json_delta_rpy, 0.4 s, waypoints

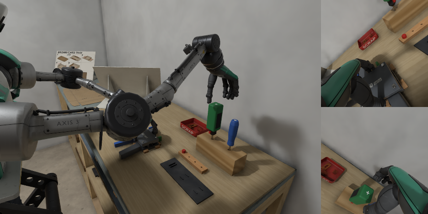R 718 -198 265, 1 0 -100, 100 1 1, 74, tips 15 2 124, 21 91 125, 4 92 125, -12 92 122, -28 94 108. L 515 13 51, -1 1 -100, -100 0 1, 76, tips 15 -1 125, 24 -92 126, 6 -93 125, -10 -43 55, -22 -42 51. Base. Camera 190 -629 508, 49 77 -40, 84 -53 0

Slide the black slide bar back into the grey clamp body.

{"right": {"position": {"x": 0.2, "y": 0.0, "z": 0.0}, "grip": 0.78, "thumb": {"thumb_x": 0.3, "thumb_y": -0.4, "thumb_z": 0.1}, "index": {"index_x": 0.0, "index_y": 0.2, "index_z": 0.0}, "ring": {"ring_x": 0.0, "ring_y": -0.2, "ring_z": 0.0}, "little": {"little_x": 0.0, "little_y": 0.3, "little_z": 0.0}}, "left": {"position": {"x": -1.0, "y": 0.4, "z": -0.6}, "rotation": {"roll": 0.2, "pitch": -0.3, "yaw": 0.0}, "grip": 0.64, "thumb": {"thumb_x": 1.7, "thumb_y": -33.2, "thumb_z": -2.8}, "index": {"index_x": -0.9, "index_y": 16.7, "index_z": 0.1}, "middle": {"middle_x": 0.5, "middle_y": 16.7, "middle_z": -1.9}, "ring": {"ring_x": -0.2, "ring_y": -0.3, "ring_z": -0.2}, "little": {"little_x": 0.4, "little_y": 0.0, "little_z": -0.1}}, "base": {"forward": -0.1, "left": 0.1, "turn_left": 0.0}}
